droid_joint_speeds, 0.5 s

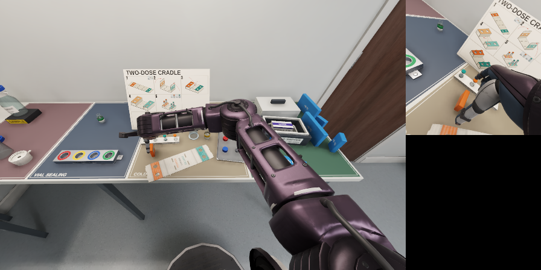R joints 86 9 -101 83 49 -64 95, 578 94 83, 1 21 -98, 100 -8 0, 60, tips 13 -10 103, 13 89 104, 5 37 63, -9 34 55, -18 33 50. Torso joints 627. Base. Camera 129 -22 549, 66 -18 -72, -26 -96 0

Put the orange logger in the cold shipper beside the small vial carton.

[-0.05, 0.00, -0.01, -0.02, -0.05, 0.03, 0.01, 0.47, 0.000, 0.023, 0.002, -0.001, -0.027, 0.002, 0.000, 0.000, 0.000, 0.000, 0.000, 0.000, 0.000, 0.000, 0.000, 0.000, 0.000, 0.000, 0.000]
